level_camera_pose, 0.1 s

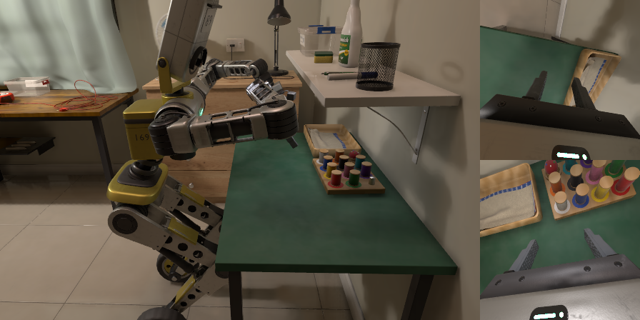R 172 391 1017, 58 81 -4, -8 0 -100, 90. L 158 382 1306, 42 91 -3, 90 -42 -6, 49. Base. Camera 1212, -1 42 91, 100 3 0
R543598504558581496492500400090 L539596577542591497590458494049 B500500500

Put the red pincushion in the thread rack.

R540598504557582497495500400090
